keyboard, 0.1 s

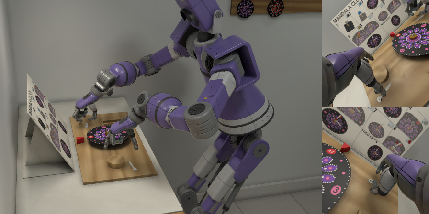R -317 882 1819, 0 100 0, -95 0 -30, 13, tips 17 27 106, 17 67 108, 6 44 74, -10 40 66. L -132 836 1512, 0 100 0, 100 0 0, 72, tips 15 12 123, 15 -106 123, 6 -44 74, -10 -40 66. Base. Camera 921, 1 40 92, 100 -3 0

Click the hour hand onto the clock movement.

R> f4 e1
